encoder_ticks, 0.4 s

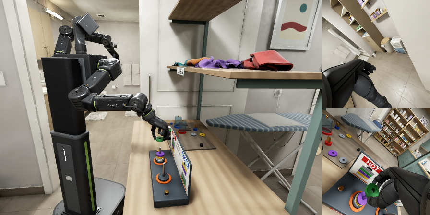R joints -63 -4 91 103 73 -59 -15, -145 -598 156, 1 0 -100, 35 -94 0, 29, tips 13 17 104, 21 58 105, 5 58 105, -9 35 47, -18 35 43. L joints 146 23 -116 107 103 -68 77, 472 32 493, 0 0 -100, -100 0 0, 81, tips 13 10 103, 18 -89 104, 3 -90 105, -11 -90 102, -24 -88 86. Torso joints 803. Base. Camera -781 -802 493, 92 29 -27, 31 -95 2
1333,2005,3081,3214,2876,1379,1876,29,13,17,104,21,58,105,5,58,105,-9,35,47,-18,35,43,3712,2308,727,3263,3217,1274,2929,81,13,10,103,18,-89,104,3,-90,105,-11,-90,102,-24,-88,86,803,0,0,2048

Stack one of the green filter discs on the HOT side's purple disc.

1366,2012,3117,3203,2838,1350,1884,14,15,39,98,19,46,102,5,48,102,-9,35,47,-18,35,42,3712,2307,727,3263,3217,1274,2929,81,13,10,103,18,-89,104,3,-90,105,-11,-90,102,-24,-88,86,803,0,0,2048
